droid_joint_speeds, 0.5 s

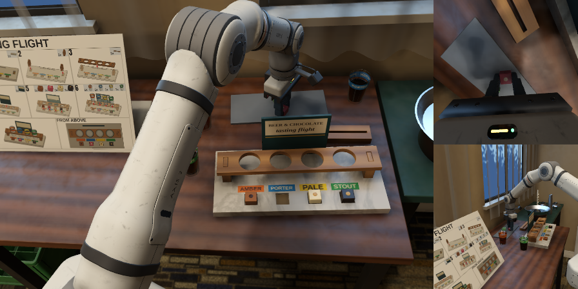R joints -1 56 73 0 52 -82, 725 6 26, 0 0 -100, -99 13 0, 26. Torso joints 464. Base. Camera 31 -256 789, 52 37 -77, 47 -88 -10

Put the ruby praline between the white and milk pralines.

[0.00, -0.10, 0.04, 0.00, 0.07, -0.02, 0.79, 0.000, 0.000, 0.000, 0.000]
